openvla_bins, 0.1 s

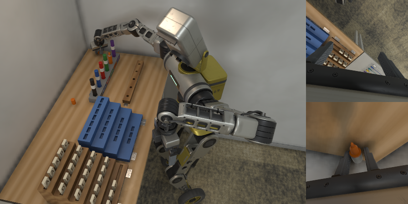R -390 -364 1865, -21 33 92, -88 36 -33, 32. L 44 165 925, 0 67 74, 34 70 -63, 110. Base. Camera 1159, 0 -67 -74

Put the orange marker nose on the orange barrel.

128 128 128 128 128 128 0 128 128 128 128 128 128 255 128 128 128
